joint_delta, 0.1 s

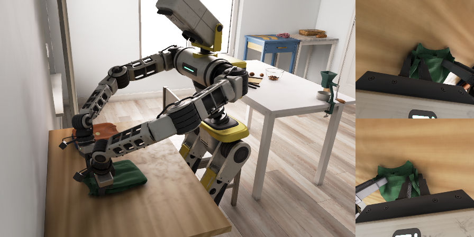R joints 77 5 -108 48 -69 56 33, 541 10 18, -2 33 -94, 5 -94 -33, 19. L joints 82 26 -115 64 -65 50 30, 538 126 19, 2 -33 -94, 4 -94 33, 20. Torso joints 373. Base. Camera 728 1042 710, -44 -80 -41, -88 47 3

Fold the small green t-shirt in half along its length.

R480527534507526485454499 L472525539493536494441499 B500500500
